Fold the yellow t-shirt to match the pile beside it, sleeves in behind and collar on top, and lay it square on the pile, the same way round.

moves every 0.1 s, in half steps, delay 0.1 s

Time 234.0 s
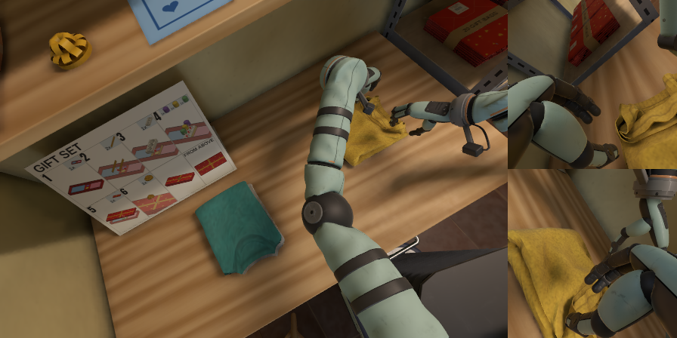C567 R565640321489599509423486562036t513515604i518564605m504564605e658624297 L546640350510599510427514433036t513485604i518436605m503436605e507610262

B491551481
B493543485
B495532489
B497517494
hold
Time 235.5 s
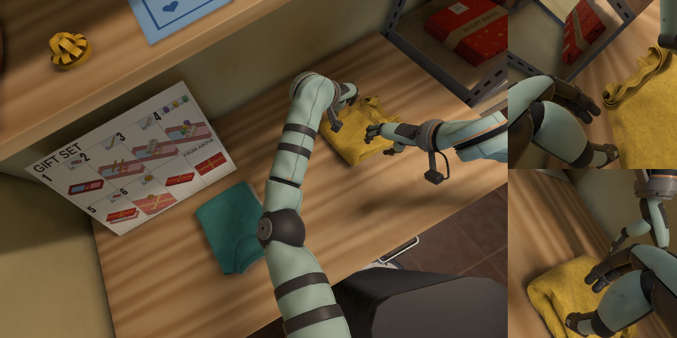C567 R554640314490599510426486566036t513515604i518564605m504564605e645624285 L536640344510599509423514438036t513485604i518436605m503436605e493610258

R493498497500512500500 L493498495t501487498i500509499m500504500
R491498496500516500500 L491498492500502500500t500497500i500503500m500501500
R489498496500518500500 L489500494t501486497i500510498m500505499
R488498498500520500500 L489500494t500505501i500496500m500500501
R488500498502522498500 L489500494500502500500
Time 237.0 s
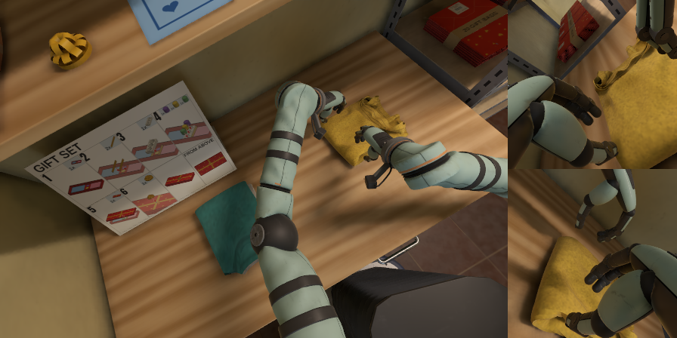C567 R545645314498599513484487598037t513515604i518564605m504565605e619633278 L528645342511599508420514441032t513483604i518439605m503438605e489613255

R490504498502530500500e461506482 L493506495500502500500
R492506499500528500500e463504483 L495506495
R492506499500528500500e461504481 L495506495500502500500
R493506497502528500500 L495506495500504500500
R493506497502526500500 L495506495
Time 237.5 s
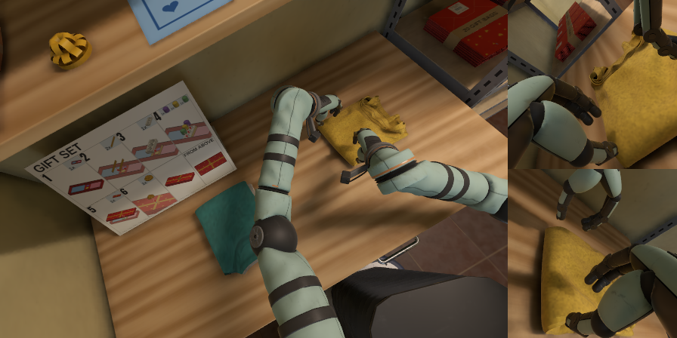C567 R543647314502599514512486598037t513515604i518564605m504565605e607635272 L526647341512599508419514443032t513483604i518439605m503438605e489613255

R493508497500524500500 L495508495
R492508499500524498500e473492491 L497508495500502500500
R494508499502522498500e478486500 L497506495
R496508499502520500500e483486503 L496506497502502500500
R496506497500518500500e485486503 L498506498
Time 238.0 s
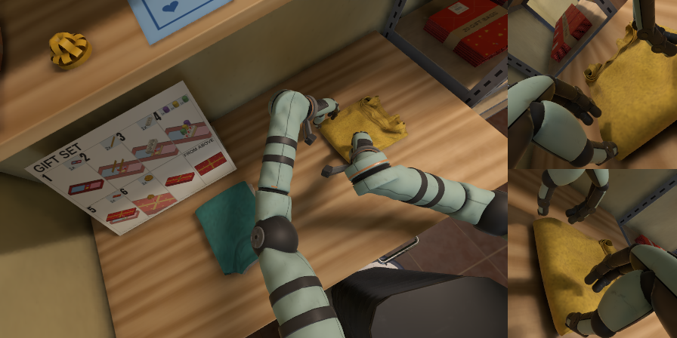C567 R541650314505599513532486594037t513515604i518564605m504565605e600634268 L525650341512599508418514444032t513483604i518439605m503438605e489614254

R496504497500516500500 L499504496
R496504497500514500500e487488502 L499502496
R498502498500508500500 L499498496500502500500
R500498498
hold
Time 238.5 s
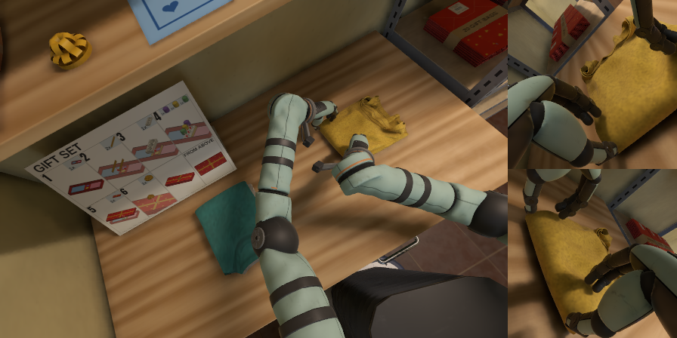C567 R540652315506599512543486589037t513515604i518564605m504565605e597633268 L525652341512599508417514446032t513483604i518439605m503438605e490615254

hold
hold
hold
R500502498 L502502498
R502506498e508492514 L502508498
R502510498e511490518 L503510496500498502500
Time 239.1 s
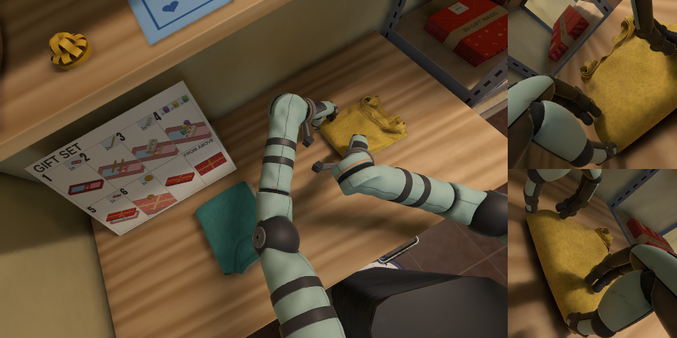C567 R540653315506599512542486589037t513515604i518564605m504565605e597632268 L525653341512599508417514446032t513483604i518439605m503438605e490615255

R502512498e511492516 L503512496
R502512498e510494512 L501512496500500500500
R504512499502500502500 L501512496
R504510499 L503512496
R502508498 L503508496
